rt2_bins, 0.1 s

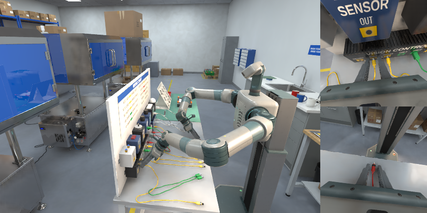R 372 -154 838, -61 0 -79, 0 100 0, 30. L 760 289 889, 62 0 -79, 0 -100 0, 30. Base. Camera 542 1183 1623, 11 -93 -35, -99 -12 0

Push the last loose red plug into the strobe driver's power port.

0 128 128 128 128 128 128 255 128 128 128 128 128 128 195 128 128 128
